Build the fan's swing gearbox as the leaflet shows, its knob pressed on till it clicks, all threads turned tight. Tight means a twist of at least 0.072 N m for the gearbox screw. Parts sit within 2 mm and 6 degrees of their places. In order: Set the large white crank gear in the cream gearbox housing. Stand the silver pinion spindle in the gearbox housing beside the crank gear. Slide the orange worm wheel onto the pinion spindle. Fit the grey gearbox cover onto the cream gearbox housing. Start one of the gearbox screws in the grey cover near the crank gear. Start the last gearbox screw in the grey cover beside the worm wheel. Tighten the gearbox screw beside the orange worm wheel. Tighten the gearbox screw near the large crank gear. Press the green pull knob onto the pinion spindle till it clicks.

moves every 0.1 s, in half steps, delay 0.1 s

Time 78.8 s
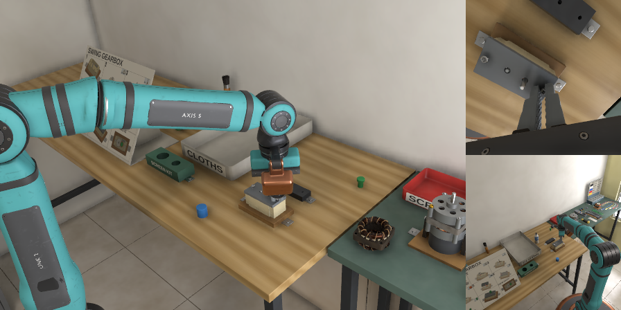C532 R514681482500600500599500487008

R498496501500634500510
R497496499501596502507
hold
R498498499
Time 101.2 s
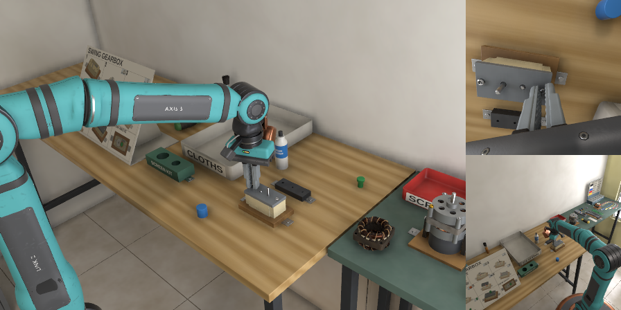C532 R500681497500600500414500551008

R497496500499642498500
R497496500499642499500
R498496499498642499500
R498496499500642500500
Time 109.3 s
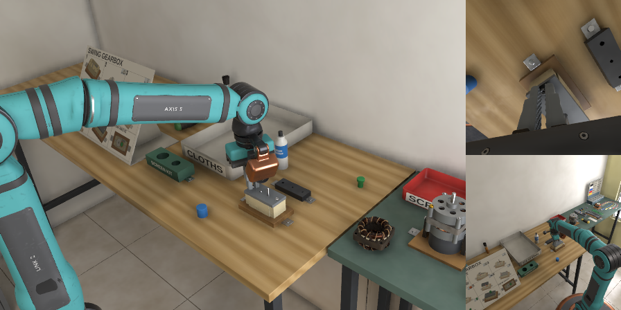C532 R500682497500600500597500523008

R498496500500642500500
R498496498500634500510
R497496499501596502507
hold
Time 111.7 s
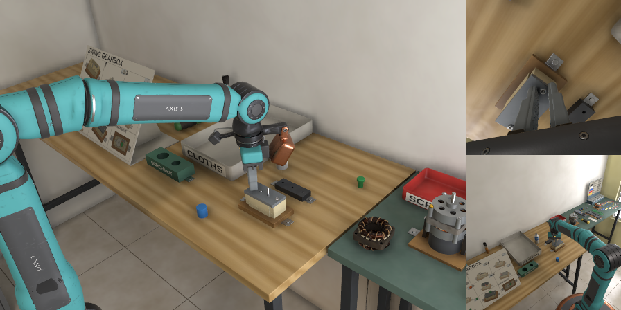C532 R500681497500600500483500599015

R499498498500370500500
R498498499500370500500
R498498499500370500500
R499498499501370499500
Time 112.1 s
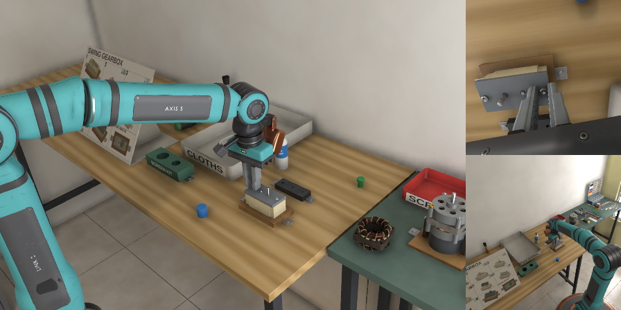C532 R500682497500600500420500560015

R499498498502370499500
R498496501500378500500
R498498500500414500500
R498498500500454502500
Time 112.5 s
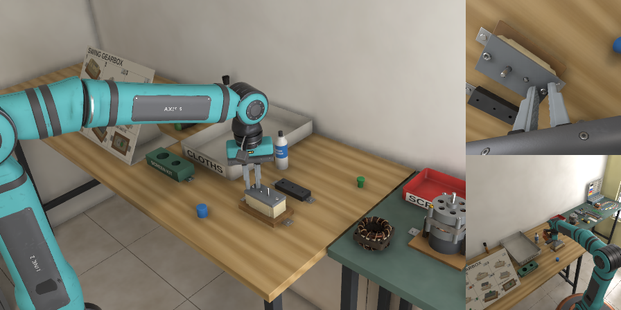C532 R500681497501600500401501484015

hold
R498498500500496500486
R498498500500500500500
hold
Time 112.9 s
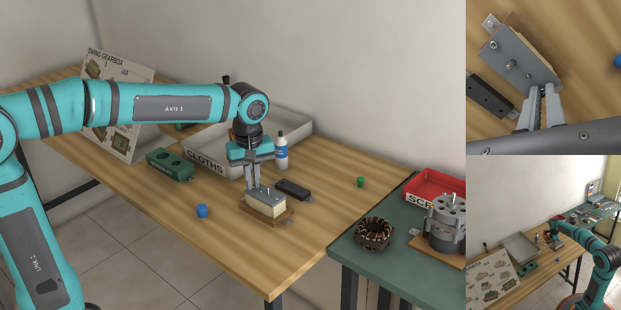C532 R500682497500600500403500477008

hold
R498498500500508500500
R498498500500542500500
R498498500500582500500
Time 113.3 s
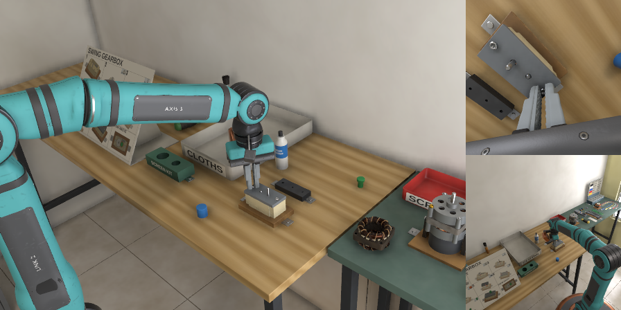C532 R500682497500600500402500480008

R498498500500614500500
R500498500500626500500
R500498498500630500500
R499496498499630498500
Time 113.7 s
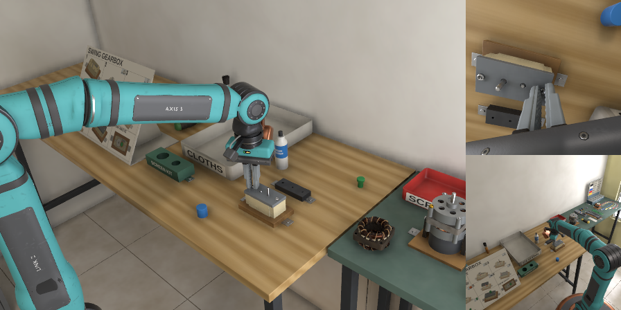C532 R500682497500600500409500542008

R499496498499630498500
R499496498499630498500
R498496499498630499500
R498496499498630499500
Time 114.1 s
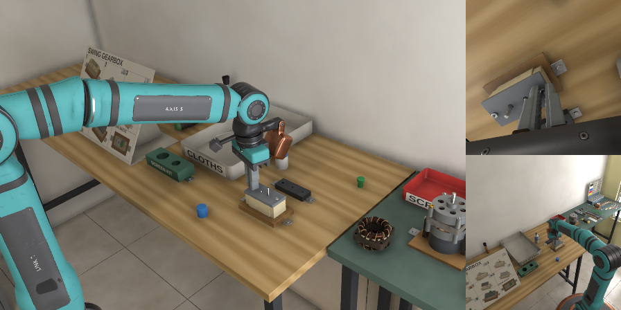C532 R500682497500600500463500593008

R498496499498630499500
R498496500500630500500
R498496500500630500500
R499496498500628500500
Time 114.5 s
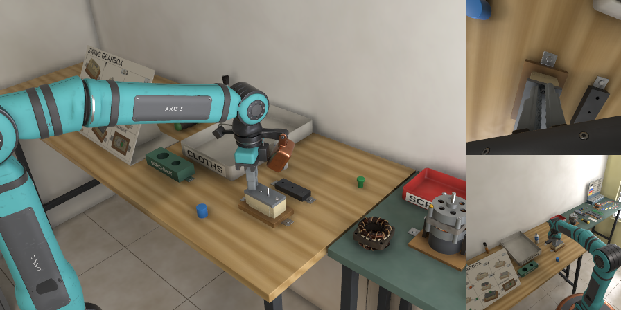C532 R500682497500600500546500589008

R499496498500628500500
R499496498500630500500
R498496499500630500500
R498496499499630502500
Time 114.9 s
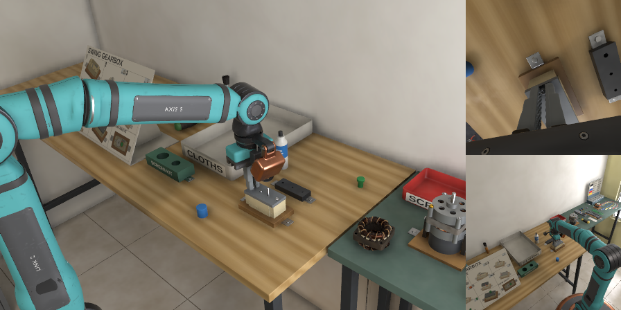C532 R500682497500600501595500533008

R498496499497630501500
R498496500498630502500
R498496500500630500500
R500496500500624500500
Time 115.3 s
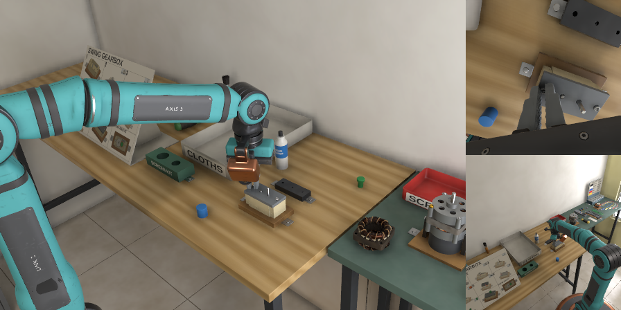C532 R500682497500600500595500468008

R499496498500590500500
R499496498500548500510
R499496499500516500507
hold
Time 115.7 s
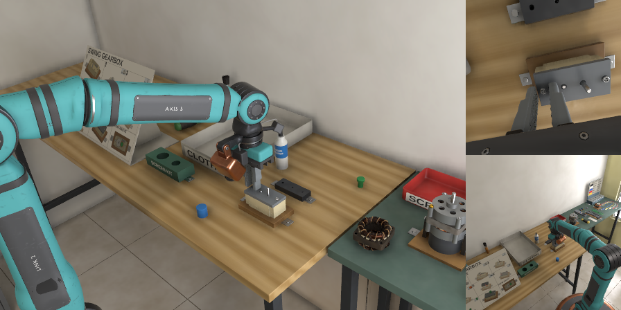C532 R500681497500600500569500427018

hold
hold
hold
R504476501
R516458501
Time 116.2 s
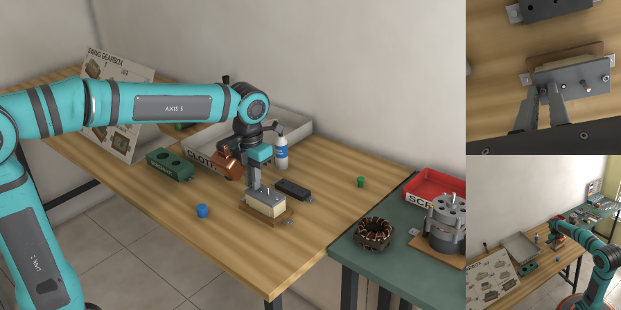C532 R501681497500600500568500427015

R551456507500502500500
R587472513500504500524
R619492519500506500500
R631502520500506500500
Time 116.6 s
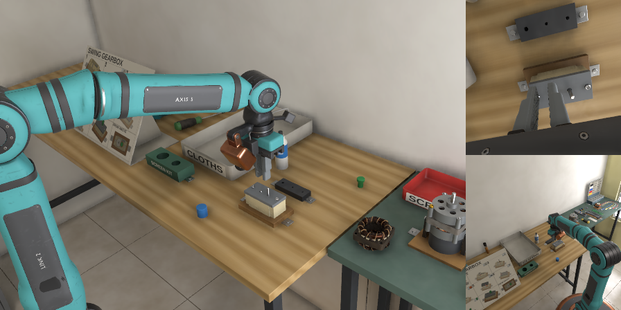C532 R513675499499600500567500426036

R634506519501506499500
R634506518501506499500
R635506519500506497500
R633508520498506499500
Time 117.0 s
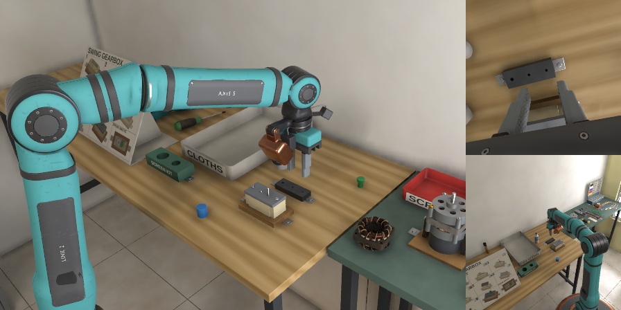C532 R533676502499600500565501424039

R635508520498506499500
R634508520501506498500
R631508519501506498500
R619510518501506498500
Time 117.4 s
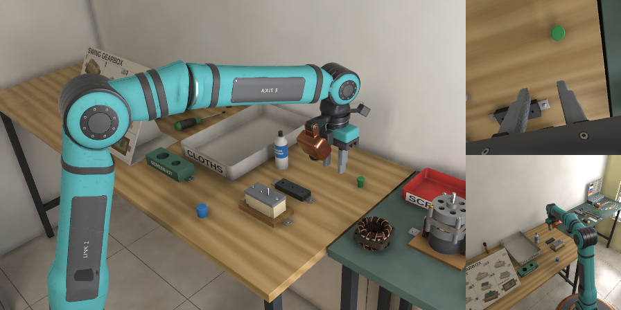C532 R559678506499600500562501421039

R587522515
R554532509
R522526504
R507512500
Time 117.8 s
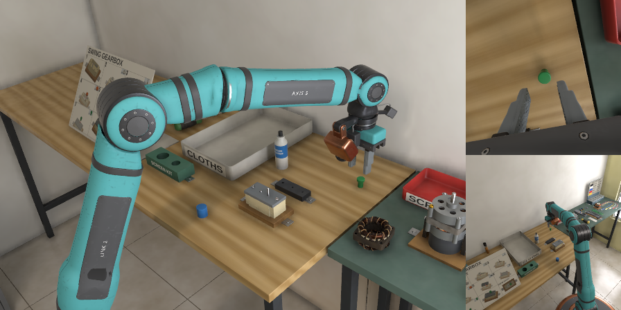C532 R571683508499600500560501420039

hold
hold
hold
R497516500
R500534500
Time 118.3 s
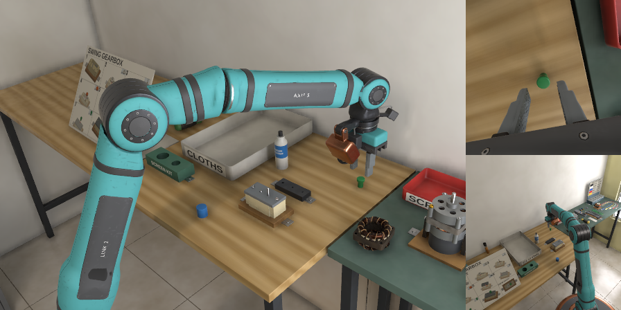C532 R572684508500600500560500420039

R500548500
R500546500
R497530500
hold
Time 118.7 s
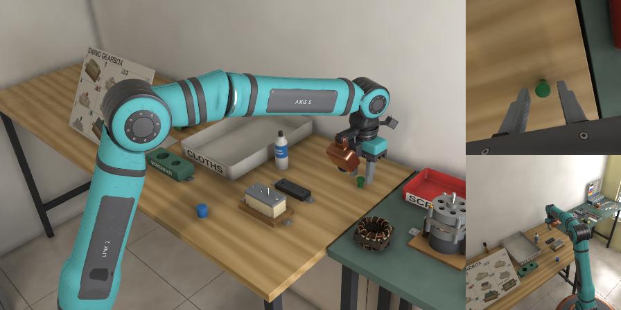C532 R572691508500600500560500420039

hold
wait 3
R497498500500502500462
hold
hold
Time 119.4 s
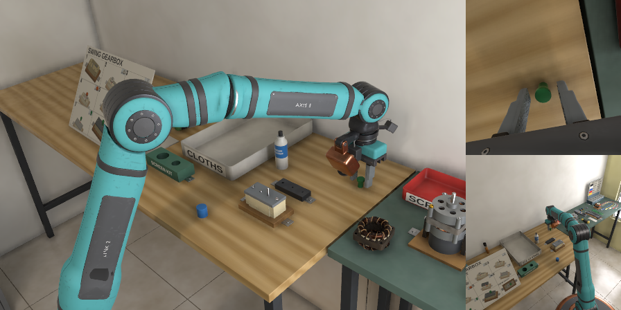C532 R572692508500600500560500420039

hold
hold
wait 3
R496474499
R488452496
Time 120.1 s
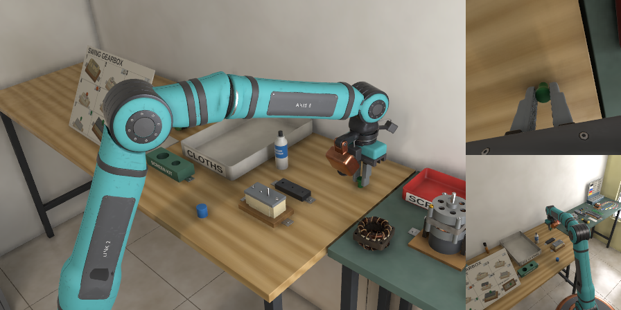C532 R572693508500600500560500420019

R460436487
R428436476500498500500
R399444468
R383450463
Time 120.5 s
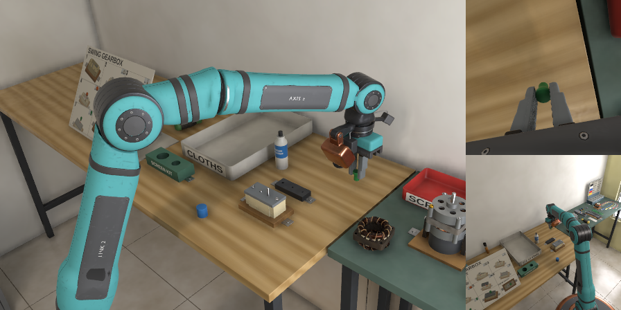C532 R567685506500600500560500420019

R379456461500498500500
R377460460
R377460460
R376460461499498502500
